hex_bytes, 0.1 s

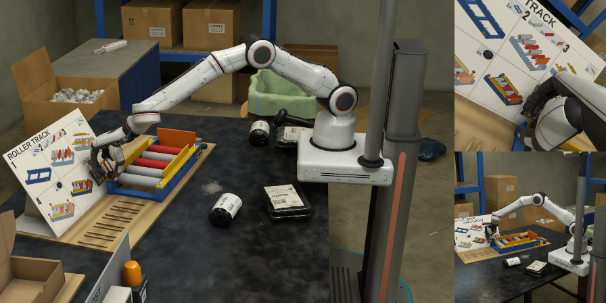R -416 880 1709, -10 99 4, -92 -11 38, 36, tips 21 38 177, 34 95 178, 9 95 178, -14 57 94, -31 55 84. Base. Camera 977, 0 42 91, 100 0 0

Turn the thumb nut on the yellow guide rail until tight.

7957AC7F7800800800BC2800800800800800800800800800800800800800800800800800800
